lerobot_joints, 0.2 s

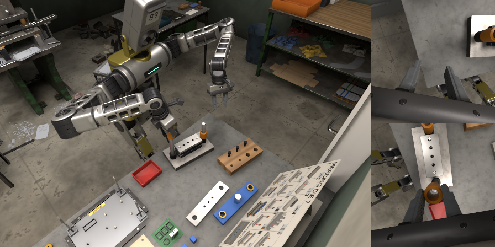R joints 123 62 -104 119 -65 82 -19, 374 -196 208, 7 25 -96, 97 -26 0, 31. L joints 113 43 -106 116 -84 71 38, 423 117 143, 21 -14 -97, -57 -82 -1, 43. Torso joints 387. Base. Camera 836 -658 935, -44 53 -73, 79 61 -3
{"right_j1.pos": 122.8, "right_j2.pos": 61.6, "right_j3.pos": -103.9, "right_j4.pos": 118.6, "right_j5.pos": -64.6, "right_j6.pos": 81.5, "right_j7.pos": -18.7, "right_grip.pos": 28, "left_j1.pos": 113.0, "left_j2.pos": 42.7, "left_j3.pos": -106.0, "left_j4.pos": 116.4, "left_j5.pos": -84.0, "left_j6.pos": 71.1, "left_j7.pos": 37.6, "left_grip.pos": 39, "t1.pos": 387.0, "forward.pos": 0.0, "left.pos": 0.0, "turn_left.pos": 0.0}

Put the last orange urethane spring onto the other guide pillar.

{"right_j1.pos": 121.9, "right_j2.pos": 62.4, "right_j3.pos": -104.3, "right_j4.pos": 119.4, "right_j5.pos": -65.5, "right_j6.pos": 81.0, "right_j7.pos": -18.9, "right_grip.pos": 18, "left_j1.pos": 113.1, "left_j2.pos": 42.7, "left_j3.pos": -106.0, "left_j4.pos": 116.5, "left_j5.pos": -84.1, "left_j6.pos": 71.2, "left_j7.pos": 37.7, "left_grip.pos": 39, "t1.pos": 387.0, "forward.pos": 0.0, "left.pos": 0.0, "turn_left.pos": 0.0}
